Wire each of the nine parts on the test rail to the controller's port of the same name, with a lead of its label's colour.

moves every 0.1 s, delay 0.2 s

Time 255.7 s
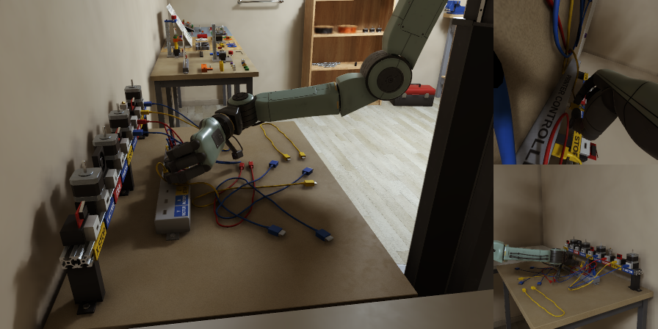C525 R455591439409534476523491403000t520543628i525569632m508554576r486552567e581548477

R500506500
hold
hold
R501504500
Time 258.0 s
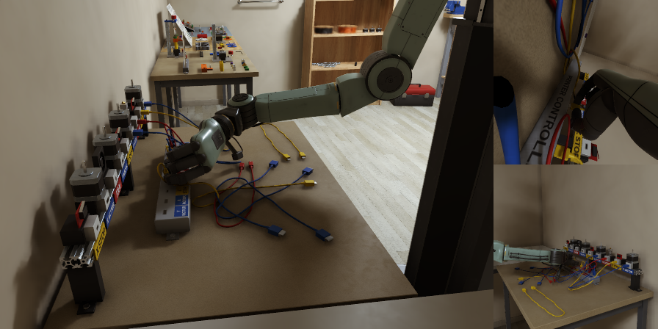C525 R455592439409534476522491403000t520543628i525568631m508554576r486552567e581548477

R502502500
R503503500
hold
hold
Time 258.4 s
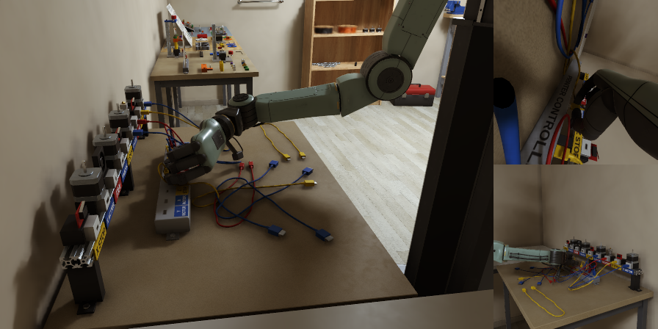C525 R455592439409534476523491403000t520543628i525568631m508554576r486552567e581548477

hold
hold
hold
hold
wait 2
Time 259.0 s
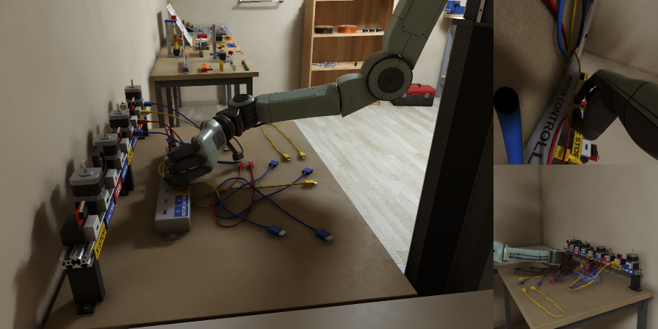C525 R456592439409534476523491403000t520543628i525568632m508554576r486552567e581548477

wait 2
R501503500t505519490i503481488
R500503500t506523487i504478485
R500504500
R500505501
